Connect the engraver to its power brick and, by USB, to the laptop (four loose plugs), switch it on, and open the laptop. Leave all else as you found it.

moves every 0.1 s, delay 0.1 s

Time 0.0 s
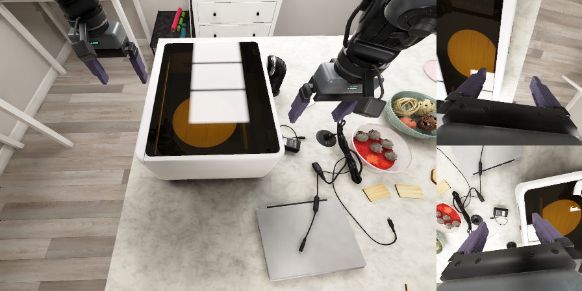C564 R557581311500600500400500497094e604505252 L437581341500600500400500497094e423511266

hold
B501496497
B504487489
B508474479
B511461470
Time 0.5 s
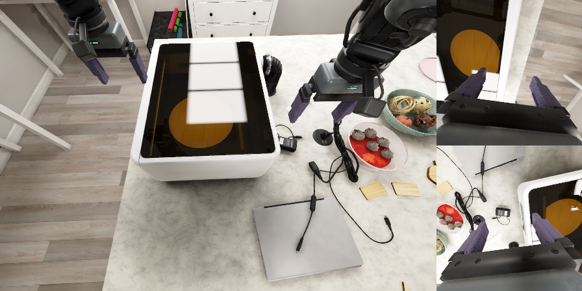C564 R557581311500600500400500497094e602505252 L437581341500600500400500497094e422511265

B513451462
B514445457
B515442455
B515442455
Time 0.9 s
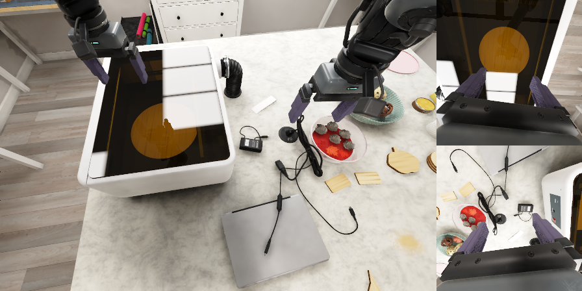C564 R557581311500600500400500497094e599505253 L437581341500600500400500497094e419511264

B514445457
B513452462
B511461469
B507473478
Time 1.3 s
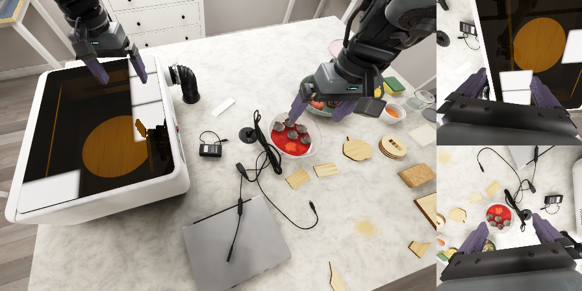C564 R557580311500600500400500497094e603505252 L438581341500600500400500497094e423511266

B504486488
hold
hold
hold
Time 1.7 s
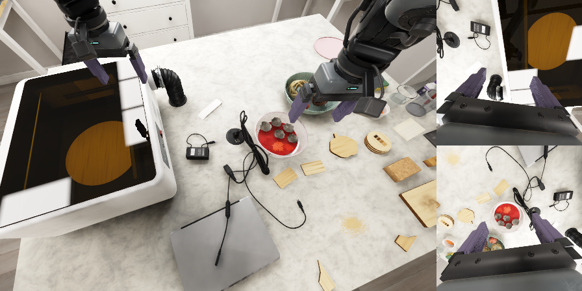C564 R557581311500600500400500496094e604505252 L437581341500600500400500496094e424511266

hold
hold
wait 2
R501500500
R504499500501501500500
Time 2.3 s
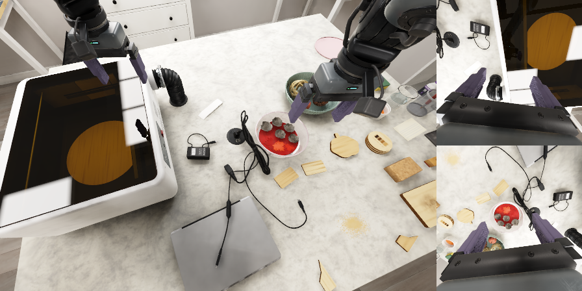C564 R557581311500600500400500497094e604505252 L437581341500600500400500497094e423511266

R509497501501502501500
R514496501501503501500e508499490
R517495501502504501500e510498486
R521494500503505502500e514499484
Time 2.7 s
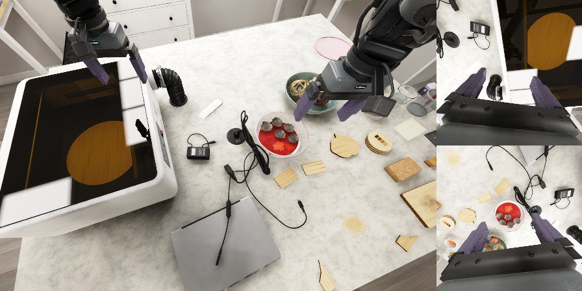C564 R561579311499600502400499499094e606505250 L437581341500600500400500497094e423511266

R525493499503507503500e517500481
R528494498504507503500e519502478
R530495497504507504500e521504476
R532495496504508505500e522506474
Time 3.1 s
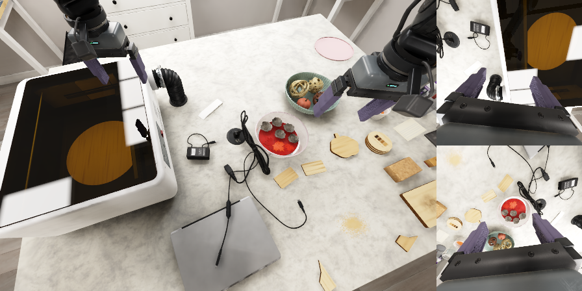C564 R571577311495600507400495508094e613505241 L437581341500600500400500497094e423511266

R532497495504509506500e523509472
R531500492504508507500e524513471
R530502491504508508500e526516470
R527505491504508510500e526520471
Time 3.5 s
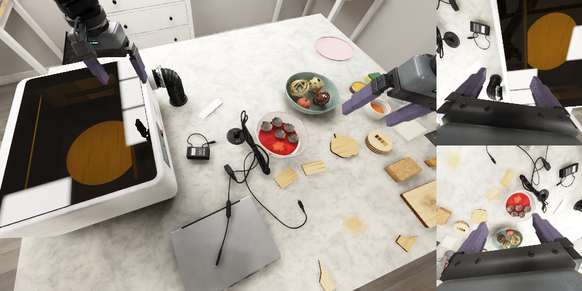C564 R585575309487598514403484520094e624509229 L437581341500600500400500497094e423511266

R522510490503507511500e525525472
R517513491503505512500e524530474
R511515492504504513500e523533477
R503517493504503514500e522537480
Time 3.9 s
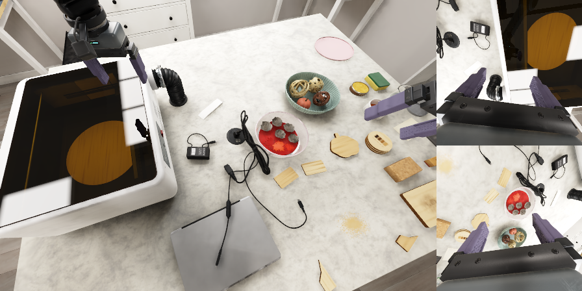C564 R596579305472594521410467529094e635520217 L437581341500600500400500497094e423511266

R494519495503501515500e520541486
R485520497503499515500e517543492
R477519499503498515500e514545498
R469517501503496516500e511545503
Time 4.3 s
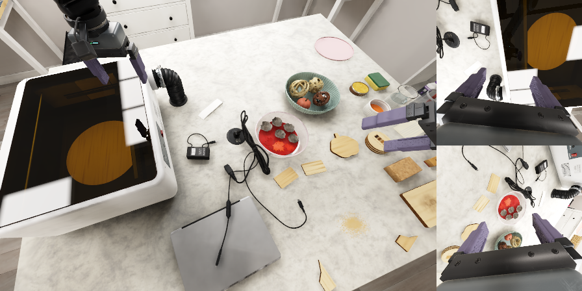C564 R593588302452584527421446528094e644539210 L437581341500600500400500497094e423511266

R460514502503493516500e508543509
R453511501503491515500e505543516
R447507500503490513500e501541523
R442502499503488512500e498535528
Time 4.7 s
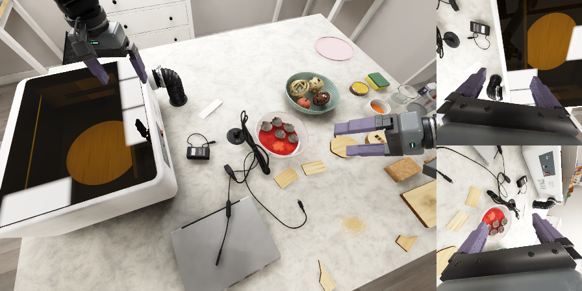C564 R576594303431569524434427518094e648558214 L437581341500600500400500497094e423511266

R439499495503486512500e495531532
R437494492503485511500e491525534
R437493488503485509500e489519537
R439491484504485507500e487513537
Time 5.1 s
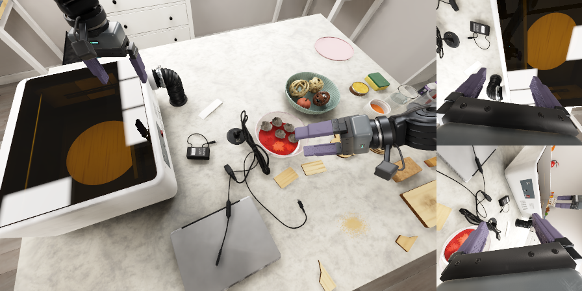C564 R549594300417555511445416502094e646573228 L437581341500600500400500497094e424511266

R442491479504484505500e484510538
R446492475503484504500e483504538
R450493473503484503500e482498536
R455494471504485501500e481495534
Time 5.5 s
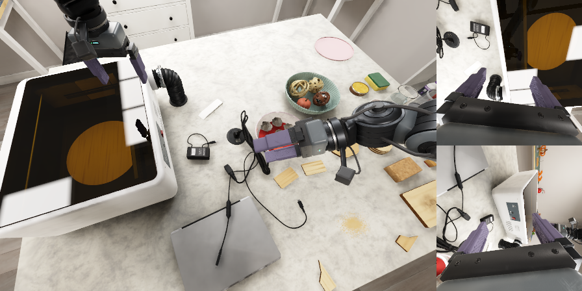C564 R523590291412547492454412485094e638577245 L437581341500600500400500497094e424511266

R460496470504486500500e481491532
R466498470503486499500e481489527
R471500470503487498500e481487526
R476502472503489498500e484485522
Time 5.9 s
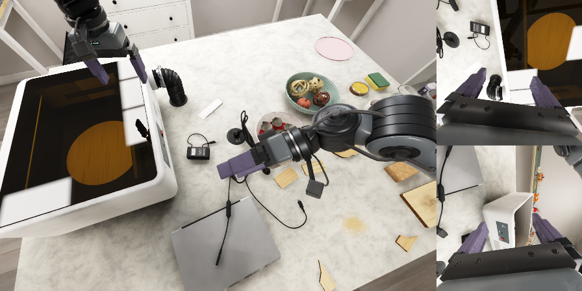C564 R505588278416548475459414471094e630573260 L437581341500600500400500497094e423512266

R481503475503490497500e483487518
R484504477502491497500e484487517
R487505480502492497500e486487514
R491505483502494497500e488489510
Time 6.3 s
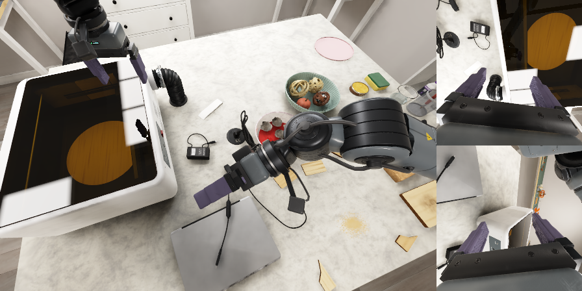C564 R496590266423553464461417461094e622568269 L437581341500600500400500496094e423512266

R494504486502495498500e491491507
R495503490501496499500e493493505
R497502493501498499500e495496503
R499501496500499499500e498497502
